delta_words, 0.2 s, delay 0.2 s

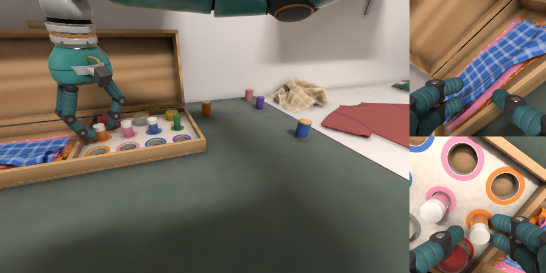R -211 159 321, -10 99 9, -61 1 -79, 28, tips 0 -23 146, 12 22 146, -12 22 147. L -379 125 163, -27 47 84, 77 63 -10, 29, tips 0 24 145, 12 -23 147, -12 -23 147. Base. Head -24 30. Camera 209, 0 50 87, 100 0 0

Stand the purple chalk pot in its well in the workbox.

R up 14 open 2t500499500i500501500m500500500 L right 0 open 1t500500500i500499500m500500500 B500500500
